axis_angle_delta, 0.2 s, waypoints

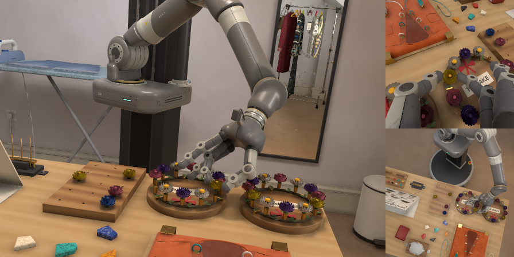R 381 561 81, 70 -11 -70, -13 -99 2, 29, tips 0 -27 175, 30 95 176, 0 25 177, -30 95 176. Camera 1175 916 453, -84 -47 -28, -50 86 8

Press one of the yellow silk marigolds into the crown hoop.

position: 0.0 0.0 -1.0; rotation: 0.22 0.73 -0.65 0.7; gripper: 1.4; thumb: 0.0 1.0 -0.3; index: 0.0 0.0 0.0; middle: 0.0 -1.7 -0.6; ring: 0.0 0.0 0.0
